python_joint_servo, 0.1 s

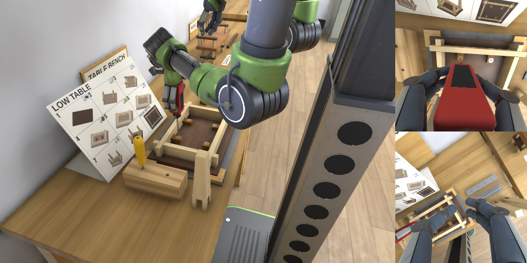R joints 43 -16 137 49 -110 88, 356 -350 1120, 29 -11 -95, -43 -90 -3, 16, tips 0 -17 146, 12 17 147, -12 16 147. L joints -36 -3 98 34 -73 121, 371 -63 951, 0 0 -100, -2 -100 0, 36, tips 0 27 144, 12 -26 145, -12 -26 145. Torso joints 816. Base. Camera 56 622 1413, 26 -75 -61, -95 -33 0
right.servo_j([0.752, -0.280, 2.388, 0.850, -1.918, 1.536])
right.gripper.move(0.016)
right.move_thumb(0.000, -0.017, 0.146)
right.move_index(0.012, 0.017, 0.147)
right.move_middle(-0.012, 0.016, 0.147)
left.servo_j([-0.629, -0.052, 1.712, 0.586, -1.274, 2.115])
left.gripper.move(0.036)
left.move_thumb(0.000, 0.027, 0.144)
left.move_index(0.012, -0.026, 0.145)
left.move_middle(-0.012, -0.026, 0.145)
torso.move(0.816)
base.move(0.000, 0.000, 0.000)

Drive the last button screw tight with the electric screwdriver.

right.servo_j([0.751, -0.278, 2.389, 0.850, -1.919, 1.539])
right.move_index(0.012, 0.016, 0.147)
left.servo_j([-0.628, -0.054, 1.698, 0.592, -1.266, 2.097])
left.gripper.move(0.021)
left.move_thumb(0.000, 0.004, 0.136)
left.move_index(0.012, -0.006, 0.139)
left.move_middle(-0.012, -0.006, 0.139)
